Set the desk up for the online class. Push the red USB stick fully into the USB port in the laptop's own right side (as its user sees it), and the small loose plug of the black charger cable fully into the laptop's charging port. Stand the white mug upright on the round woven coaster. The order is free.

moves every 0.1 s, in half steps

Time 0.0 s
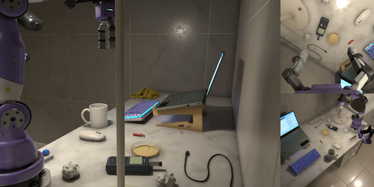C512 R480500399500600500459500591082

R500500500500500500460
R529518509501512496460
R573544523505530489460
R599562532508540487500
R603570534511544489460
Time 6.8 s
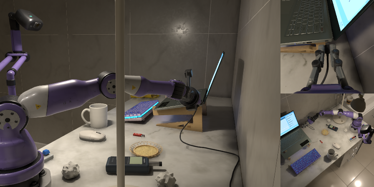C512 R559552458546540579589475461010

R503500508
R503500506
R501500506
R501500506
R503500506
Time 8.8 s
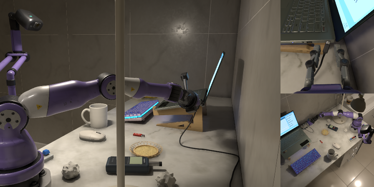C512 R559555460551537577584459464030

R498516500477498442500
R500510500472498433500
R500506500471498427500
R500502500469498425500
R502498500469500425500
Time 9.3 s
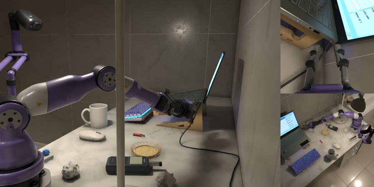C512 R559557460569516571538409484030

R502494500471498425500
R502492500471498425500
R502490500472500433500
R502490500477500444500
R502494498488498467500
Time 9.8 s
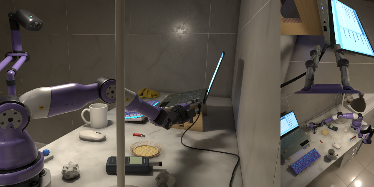C512 R560555460570490571478403508030

hold
hold
R500500500500500500500
hold
R500500500500500500470
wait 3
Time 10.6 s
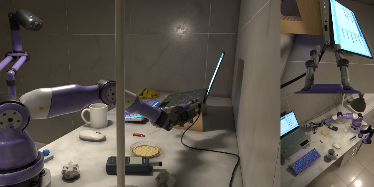C512 R560554460569489571476403508029

hold
hold
hold
hold
R500500502
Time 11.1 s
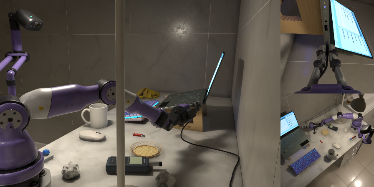C512 R560554460569489571476403508005

hold
R500500504498500500500
R503506506494502503500
R503512506490502503500
R501518506489502505500
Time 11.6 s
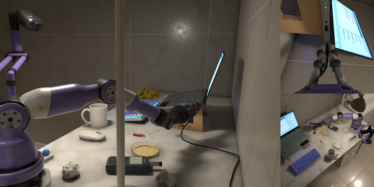C512 R560554460570491571476404512005

R501524506487502508500
R501526508489502507500
R503526510
R503524512
R503524512
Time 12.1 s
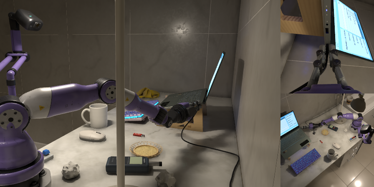C512 R560554461571492570476404514006

hold
hold
hold
R499512504500496504500
R498502500508494501500
R497500494506496499500
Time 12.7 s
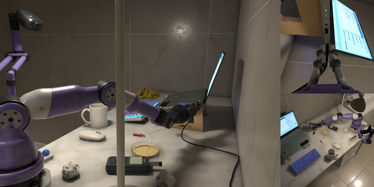C512 R561554462570490571476403510005

R495500491502498500500
hold
hold
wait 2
R500500496500500500536
hold
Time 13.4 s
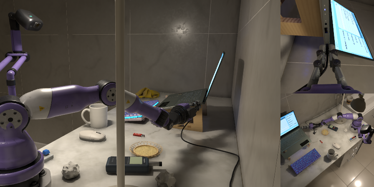C512 R560554461569490572476403509005

hold
hold
hold
hold
R486500488498500500500
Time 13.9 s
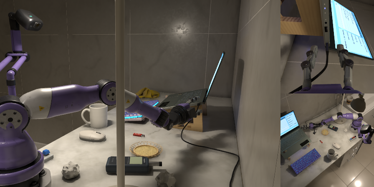C512 R560554460569490572476403509042

R462502466494498499500
R438504457482492500500
R423512467460486501500
R417520484442482501500
R424526501434480502500
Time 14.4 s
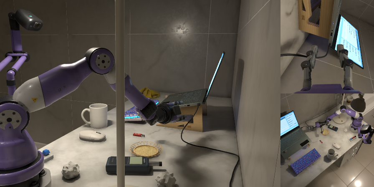C512 R541558452561516577474412539042

R429528511430480505500
R431528512428484505500
R429530513428488505500
R427530511428492507500
R425528511429496511500
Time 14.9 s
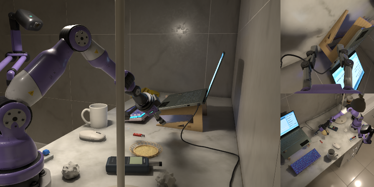C512 R521566455550566555471453583042

R421528512429500515500
R417530510432504518500
R417530510434508522500
R431522511450508520500
R462512505477504513500
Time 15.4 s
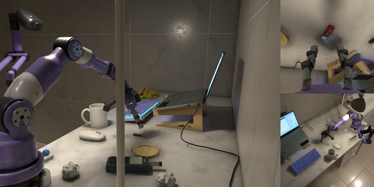C512 R501573458538592509478499598042

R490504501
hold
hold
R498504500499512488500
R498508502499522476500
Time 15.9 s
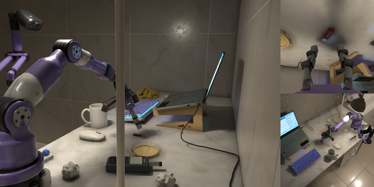C512 R500573458543590506485501599042

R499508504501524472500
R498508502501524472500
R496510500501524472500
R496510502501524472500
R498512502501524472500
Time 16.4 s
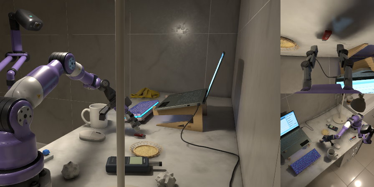C512 R500576459565575493508501600042

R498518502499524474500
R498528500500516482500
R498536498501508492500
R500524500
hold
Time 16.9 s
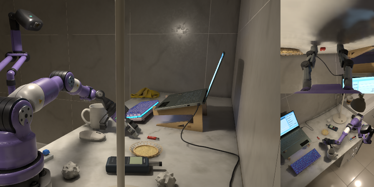C512 R500582459572568486519500598042

hold
hold
R533482486498500500488
R563466470
R568462465500498500500
R557466469
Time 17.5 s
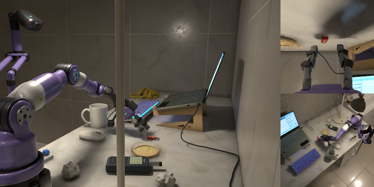C512 R510577454572568486518500598042

R534480482
hold
hold
hold
hold
hold
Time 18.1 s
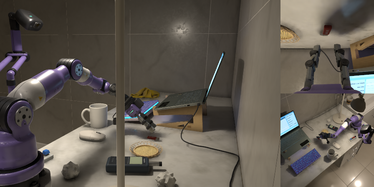C512 R515574452572568486518500598030

R498520500
R498538500
R498538502
R498530500
R498516500
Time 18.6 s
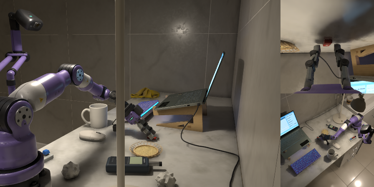C512 R514582452573567486518500598030

hold
hold
hold
R500500500500502500470
hold
R500500500500500500500
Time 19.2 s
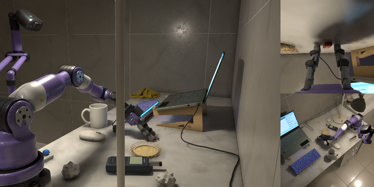C512 R514582452572567486519500598030

hold
hold
hold
R502484500500496502500
R506454499499492504500
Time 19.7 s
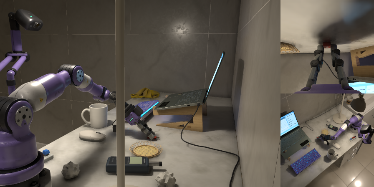C512 R514581452572568487518500598014

R512442501495484507500
R520452500491476509500
R526464499491470509500
R526474499493466509500
R524480499495466509500
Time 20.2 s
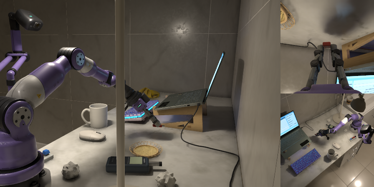C512 R520569452568573499493507600014

R524484499495466507500
R526486499495464505500
R526486499495464505500
R526486501496466502500
R526486501498466500500
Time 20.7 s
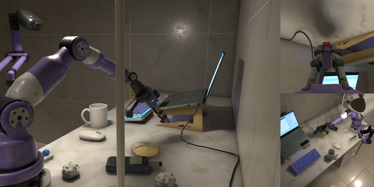C512 R527565452562577517460511591014

R526486499498464500500
R526488499498464498500
R528486499500464496500
R528486499501466494500
R526486499501466494500
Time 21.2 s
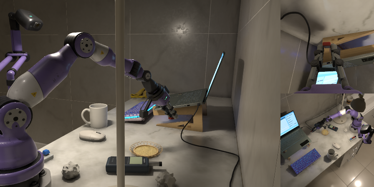C512 R534561451554576537432514572014

R526486499503466494500
R526486499503466492500
R528486501503466488500
R529486505504466487500
R529486510506468487500
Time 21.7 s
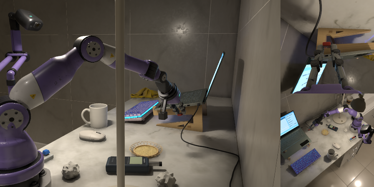C512 R542557452545570555414519546014

R531486520504474487500
R531490537503480490500
R522494536503488492500
R510498519
hold
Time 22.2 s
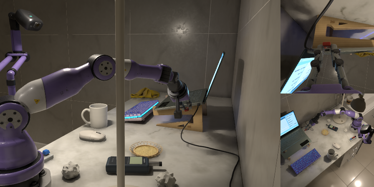C512 R548555458541564564409526533014

hold
hold
R500494504
R503490508500500502500
R503494510
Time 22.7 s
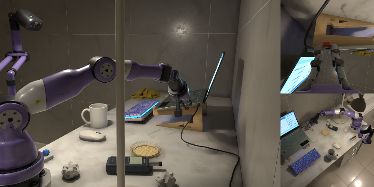C512 R549554460541565564409525533014

R503498510
R503500508
R503500506
R501500506
R503500508
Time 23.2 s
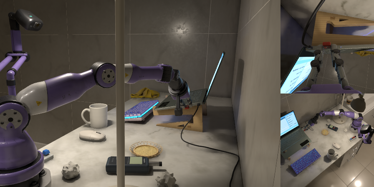C512 R549554461541565564409525533014

R503500510
R503500512
hold
hold
hold
R500500502500500500517
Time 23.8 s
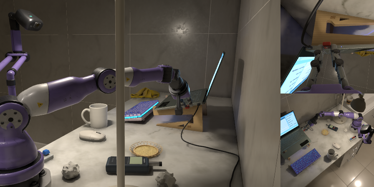C512 R550554463541565564409525533014

hold
hold
hold
hold
hold
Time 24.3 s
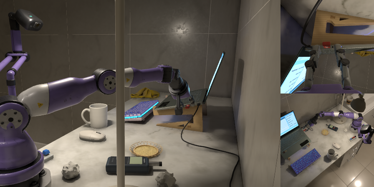C512 R550554463541565564409525533032

R502502498515506510500
R503504496540516527500
R503504494555522538500
R503504494561524541500
R503504496562524543500
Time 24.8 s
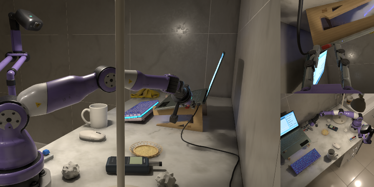C512 R551555462538547580414486549031

R502506498562524543500
R500506498562526543500
R500504500560526543500
R500504502560524543500
R500506502561524541500
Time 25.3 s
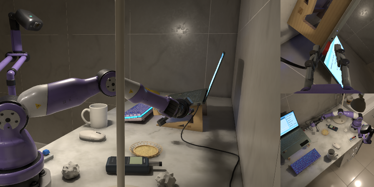C512 R551556462546514588445427540031

R500504502561526541500
R498502502560526543500
R498502502546518533500
R498500502522508513500
hold
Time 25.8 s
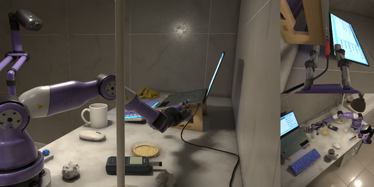C512 R551557462560492579476403508031

hold
hold
R500500500500500500469
hold
hold
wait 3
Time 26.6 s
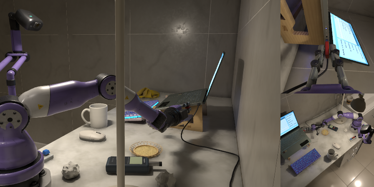C512 R550557462561492579476403509007

hold
hold
R502504502498500500500
R502510504492502503500
R504514503487498506500
R509518505483488508500
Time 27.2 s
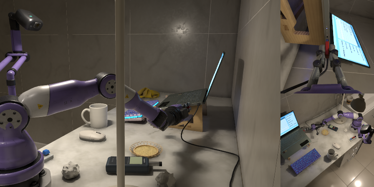C512 R551557462558496581477403512007

R507520505487498506500
R499524508494528503500
hold
R507520505487486508500
R508520503487480508500
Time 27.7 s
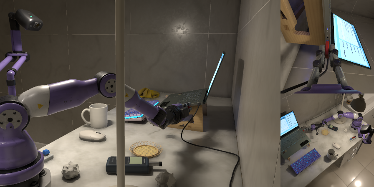C512 R551557463558498581478403514007

R499524506494518503500
R497522506496522502500
R506520503487484506500
hold
R499524504494518503500
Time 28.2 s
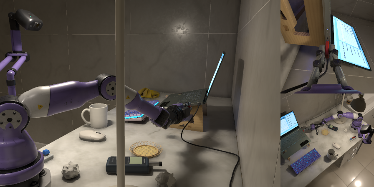C512 R552557464560497580478403513007

R497524506496524502500
R506520503487484508500
R506520501487478508500
R499524504496518502500
R497524504496522502500
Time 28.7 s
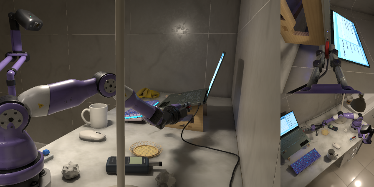C512 R551557464566495575477403513007

R506520503487484508500
R506520503487480508500
R497524504494518503500
R493522507498528502500
R501520506491500505500
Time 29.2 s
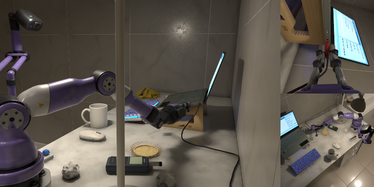C512 R551557464567495574478403514007

R505520505489484507500
R503520506
hold
hold
R499510504500498502500
R498502500508496499500
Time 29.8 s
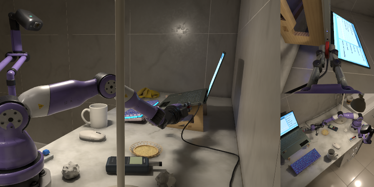C512 R552557464562495578477403512007

R495500495508496499500
R495500491
hold
R497500494
hold
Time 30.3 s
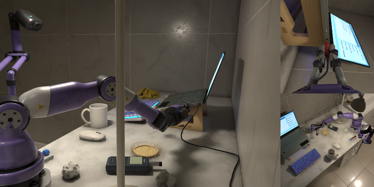C512 R551557464561492579477403508007

hold
R500500496500500500529
hold
hold
hold
hold
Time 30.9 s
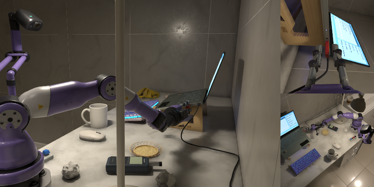C512 R551557463561492579477403508031

hold
R498500496
R477500475498498498500
R452498455492494497500
R424494469477486491500
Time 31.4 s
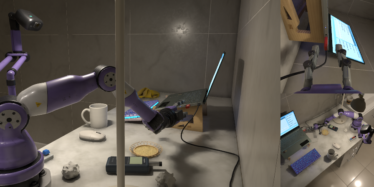C512 R543557456558496581475404513036

R401490496460476485500
R390490524447468482500
R390492542443462479500
R395494545441460477500
R396494543441460475500
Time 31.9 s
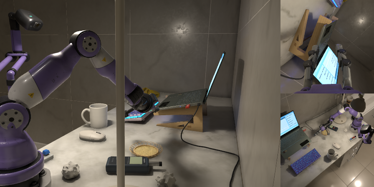C512 R514554464533531589448427545036

R398496541441460475500
R400496540443460475500
R400496538442462473500
R400496538442464473500
R398496539443466475500
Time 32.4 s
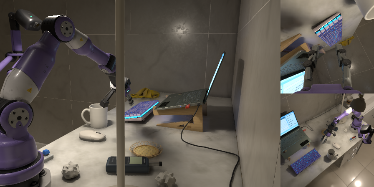C512 R486553475518571568417473549036

R396498539443468477500
R400498536448472484500
R411498531456478489500
R448500518475488495500
R483500506492496499500
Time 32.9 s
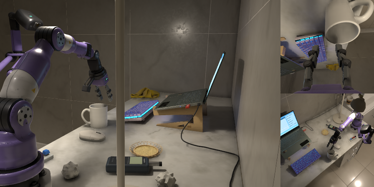C512 R465553483516590541407500537036

hold
hold
hold
hold
R502538502
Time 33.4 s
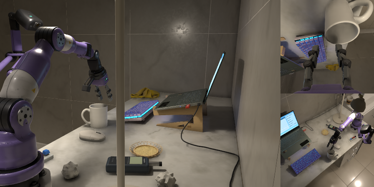C512 R465554483516590541407500536036

R502574502
R502578502
R502564502
R502538500
hold
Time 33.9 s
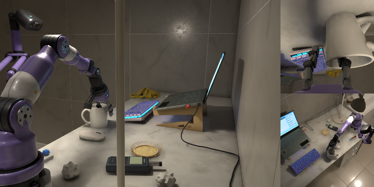C512 R466570483516590541407500536036

hold
R500500500
R500500500500500500464
hold
hold
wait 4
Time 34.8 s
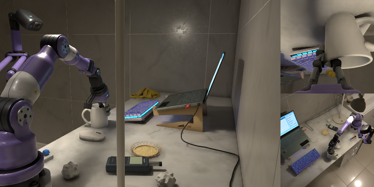C512 R466570483516590541407500536007

hold
R498496500
R500468500
R504436498
R519426475500504502500
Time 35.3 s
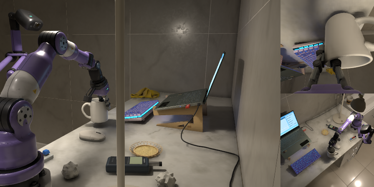C512 R466561482516590541407500537007

R536438451500508502500
R552466431500510500500
R563490420500514500500
R564500416500514500500
R564500414498514500500
